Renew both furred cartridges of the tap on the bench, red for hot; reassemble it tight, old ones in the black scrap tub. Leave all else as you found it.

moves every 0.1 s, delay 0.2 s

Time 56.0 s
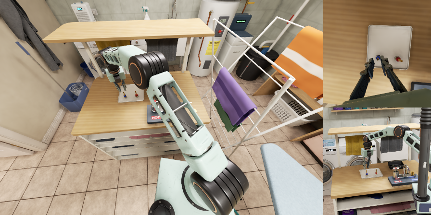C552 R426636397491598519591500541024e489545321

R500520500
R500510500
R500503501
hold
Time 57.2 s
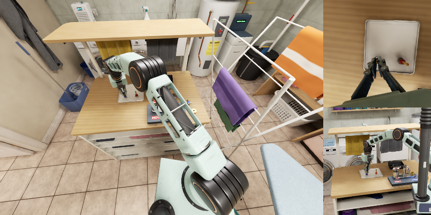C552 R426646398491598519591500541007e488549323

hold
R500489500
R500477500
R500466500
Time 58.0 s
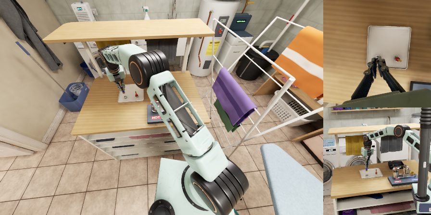C552 R427631397491598519591500541006e490544321

R543482486499505500500e531462486
R550488484499505500500
R550490484499504499500
R551491484499505499500
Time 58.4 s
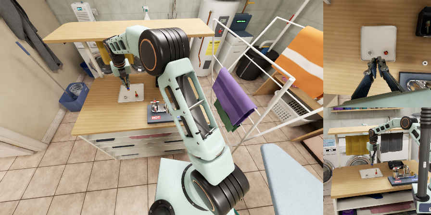C552 R441621393491598520593501536006e500529315

R551492484499505499500
R551492484500505499500
R550491484500505499500
R550491484499505500500
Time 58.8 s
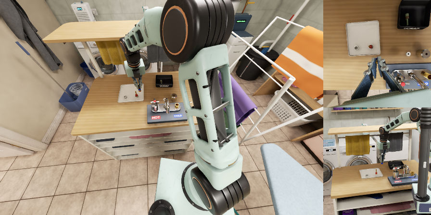C552 R463617386493598520595500530006e512515306

R550491484499505500500
R551492484499505499500
R550491484499504499500
R550491484499505499500
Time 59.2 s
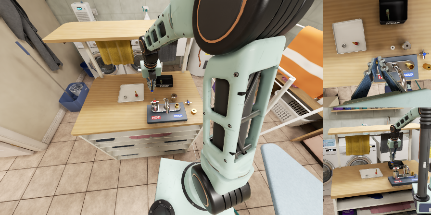C553 R485613379495598521597501523006e523506295

R551492484499505499500
R550493484500505500500
R549497484500505500500
R543511486499504499500
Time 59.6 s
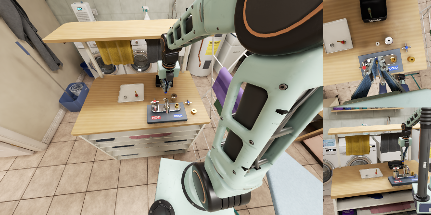C552 R507610372496598521599500516006e531501284

R532526490499503499500
R518531495
R507526498
R501515499
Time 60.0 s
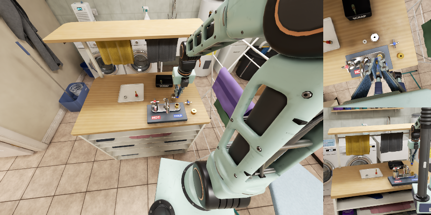C553 R524616367498598520599500510006e535499279

hold
hold
hold
R500506500
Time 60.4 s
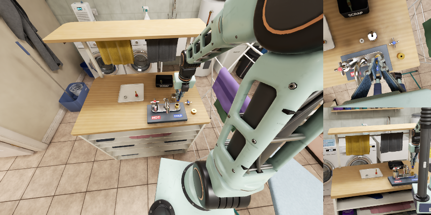C552 R525622366498598521599500510006e535500282

R500513500
R500516500
R499514500
R500508500
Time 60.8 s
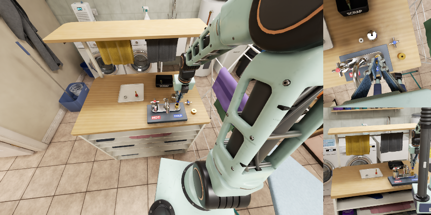C552 R525624366498598520599500510006e535501284

R500503500
R500500500
hold
R500500500
R500502500
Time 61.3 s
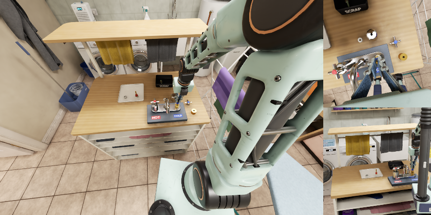C552 R525628366498598520599500510006e535502287

R500504500
R500504500
R500504500
R500505500
R500505500
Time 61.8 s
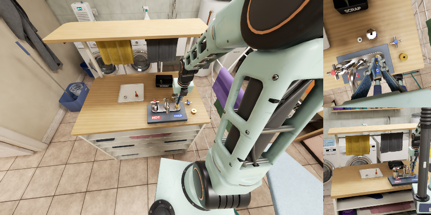C552 R525630366498598521599500510006e534502288

R500504500
R500500500
hold
hold
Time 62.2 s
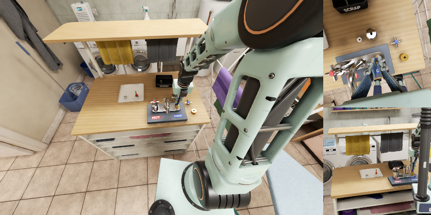C552 R525631367498598521599500510006e534503289

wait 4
R500502500
R500504500
R500506500
R500507499
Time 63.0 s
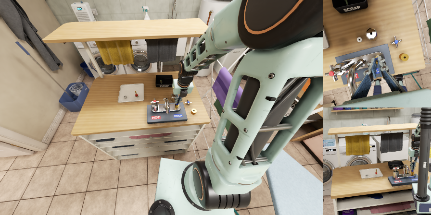C552 R525631367498598521599500510006e534503289

R500507499
R500509499
R500510499
R500510499
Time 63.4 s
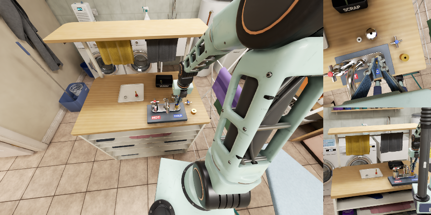C552 R524632367498598521599500510006e534503290

R500510499
R500510500
R500510500
R500511499
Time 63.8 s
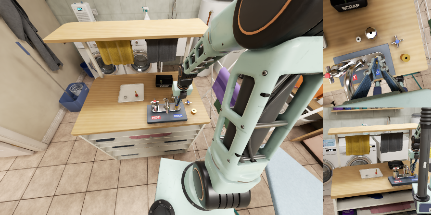C552 R524634367498598521599500510006e534503291

R500513499
R500516499
R500517499
R500517499
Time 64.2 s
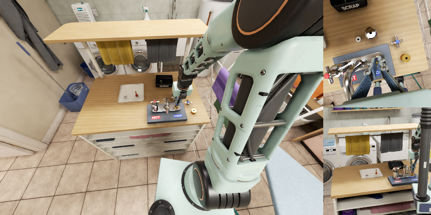C552 R524635367498598522599500510007e534504292

R500501501500500500500
R500501500499500500500
hold
hold
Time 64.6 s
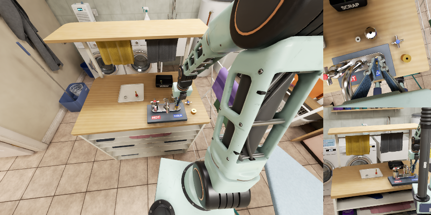C552 R524636367498598522599500510006e534504293

hold
hold
R500501499500500500518
R500501499499500500500
hold
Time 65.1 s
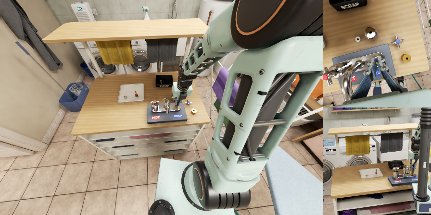C552 R525636367498598521599500510006e534504292

hold
hold
hold
R500490500
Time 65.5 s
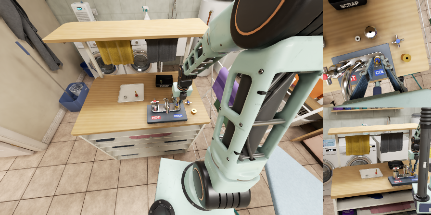C552 R525636366498598520599500510025e534504292

R500478500
R500465500
R498460502500502500515
R492471510498508501500
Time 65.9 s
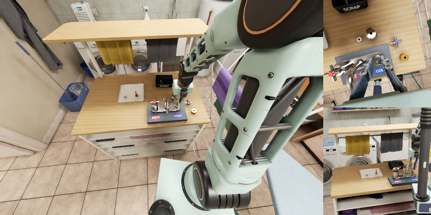C552 R525630366498598521599500510025e534503289

R486488519495516501500
R481512526493522502500
R477527530493525502500
R476534531494526502500
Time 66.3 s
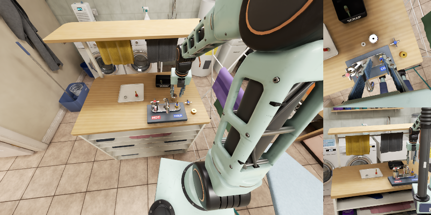C552 R520620372500599516600501494040e533502286

R476533531494526502500
R477533530494526502500
R478533529494525502500
R485529520497517502500
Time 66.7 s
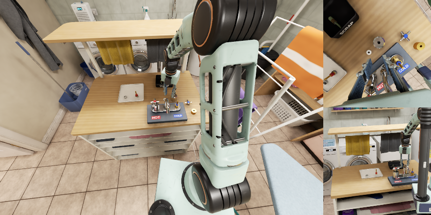C552 R510634385501600505590501456040e525513308

R493523510499508501500
R497513503
hold
R500500500501500500500
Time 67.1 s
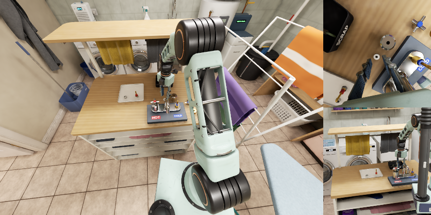C552 R504645393500600499578499438040e519526321

hold
hold
R500507500
R500516500
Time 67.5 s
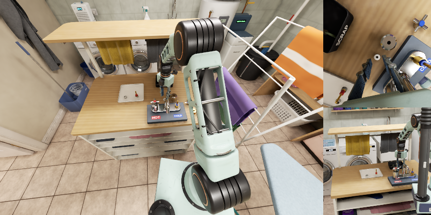C552 R504646393500600500578500437040e519527322

R500520500
R501518500
R501511500
hold
